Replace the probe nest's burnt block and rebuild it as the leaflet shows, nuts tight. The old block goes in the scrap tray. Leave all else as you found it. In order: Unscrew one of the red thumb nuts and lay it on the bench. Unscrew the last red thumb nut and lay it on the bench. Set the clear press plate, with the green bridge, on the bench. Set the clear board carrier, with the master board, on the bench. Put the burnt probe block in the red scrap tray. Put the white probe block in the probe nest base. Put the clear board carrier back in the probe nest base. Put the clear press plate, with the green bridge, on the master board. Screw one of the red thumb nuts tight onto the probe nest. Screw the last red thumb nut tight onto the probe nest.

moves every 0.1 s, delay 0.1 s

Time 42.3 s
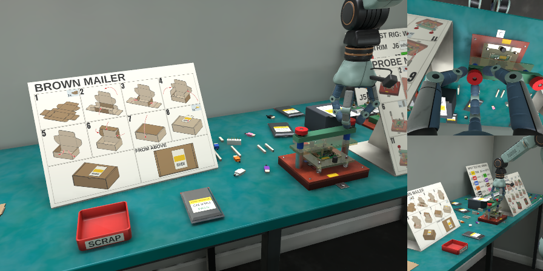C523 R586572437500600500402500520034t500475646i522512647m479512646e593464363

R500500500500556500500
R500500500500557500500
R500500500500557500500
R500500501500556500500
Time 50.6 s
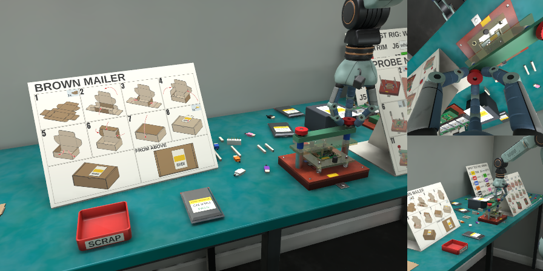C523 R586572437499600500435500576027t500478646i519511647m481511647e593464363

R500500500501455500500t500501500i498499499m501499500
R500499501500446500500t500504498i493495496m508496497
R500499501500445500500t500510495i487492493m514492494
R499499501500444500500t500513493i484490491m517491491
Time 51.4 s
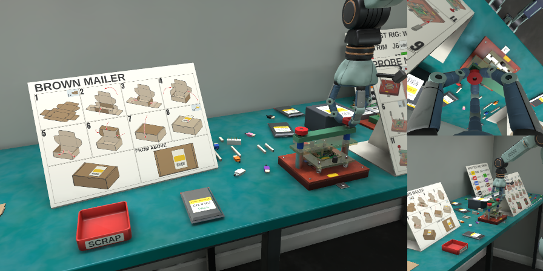C523 R586572437500600500414500448023t500480646i516509646m482510646e593464363

R499498500500448500500
R499498500501467500500
hold
R499498500500498500500m514491492
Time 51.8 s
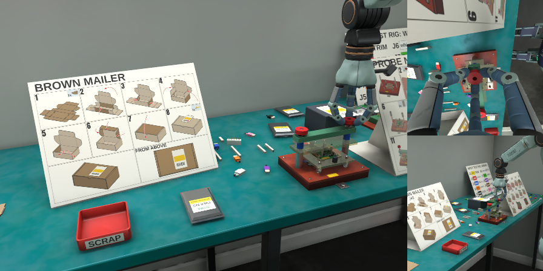C523 R586572437500600500467500405023t500480646i516509646m483510646e593464363

hold
hold
R498499500500502500500t500510496i488495495m511493495
R498500500500503500500t500503499i496498499m504498499
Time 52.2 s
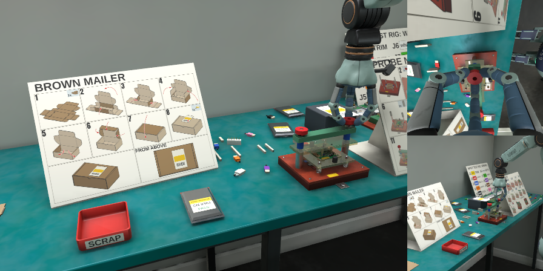C523 R586571437500600500470500405023t500480646i516509646m482510646e593464363

R498500500500504500500t500499500i501501500m499501500
R499500500500508500500t500497500i502502500m497501500
R499501500500525500500t500497500i502502500m496501500
R499501500500542500500m497501500
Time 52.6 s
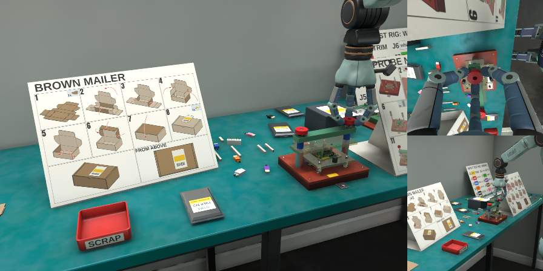C523 R586571437500600500463500407027t500478647i519509647m481511646e593464363

R500500500500550500500i500501499m499501500
R500500500500551500500i502501500
R500500500500550500500t500499500i502502500m500501500
R500500500500551500500m499501500
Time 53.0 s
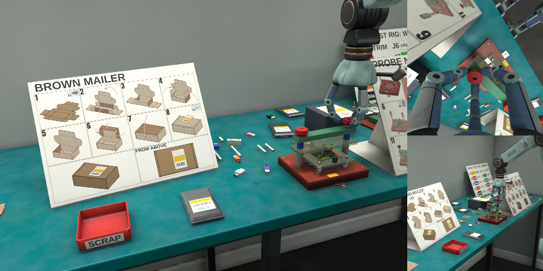C523 R585572437500600500412500452031t500476647i520511646m479512646e593464363

R500500500500552500500
R500500500500551500500
R500500500500551500500
R500500500500547500500
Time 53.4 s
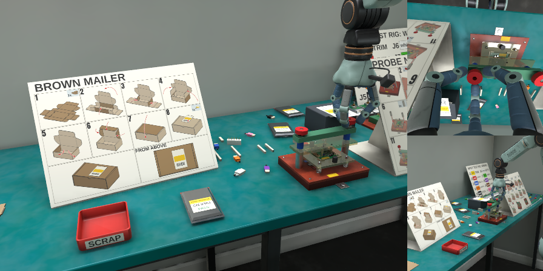C523 R585572437500600500403500526034t500475647i522512647m478513646e593464363

R500500500500530500500
hold
hold
hold
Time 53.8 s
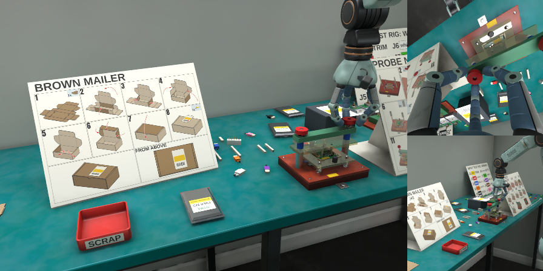C523 R585572437500600500425500566034t500475647i522513647m478513646e593464363

R500500500500499500500t500505500i496497500m504498500
R500500500500498500500
R500500500500497500500t500505500i495497500m504498500
R500500500500493500500t500501500i495498500m504498500
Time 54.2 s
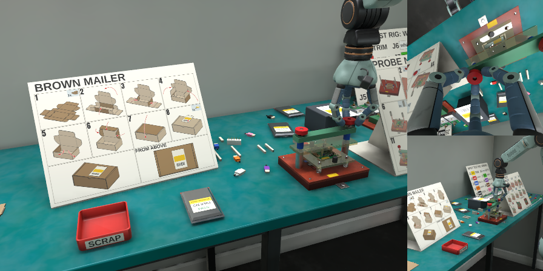C523 R585572437500600500423500564027t500479647i519510647m481511646e593464363

R500500500500476500500t500501500i499500500m501499500
R500500500500458500500t500506498i493496497m507496497
R500500500500451500500t500512495i488491493m512493494
R500499500500449500500t500515493i485488490m516491491
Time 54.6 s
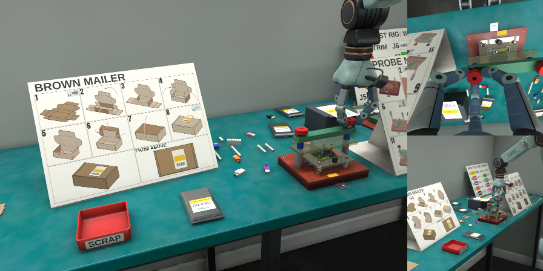C523 R585572437500600500403500526024t500479647i516511647m482510646e593464363

R500499500500449500500
R500498500500449500500i486488491m514492492
R500498500500449500500t500513494
R500499500500449500500i486489492
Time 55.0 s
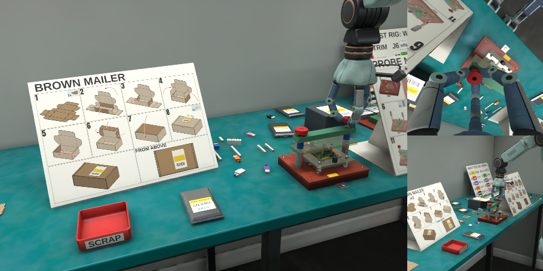C523 R585571437500600500412500452022t500480647i516510646m484510645e593464363

R500500500500449500500
R500500500500453500500m512491494
R500500500500470500500
hold
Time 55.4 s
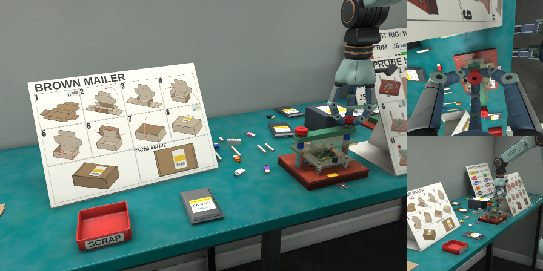C523 R585571437500600500465500406023t500480647i516510646m484510645e593464363

hold
R500500500501500500500
hold
hold
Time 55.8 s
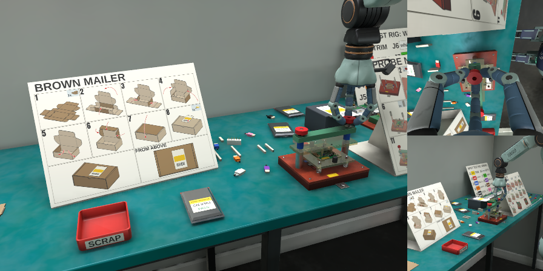C523 R586571437500600500469501405023t500480647i516510646m484510646e593464363

R500493500i487488492m512490493
R499486500
R494482498
R488482496499503501500
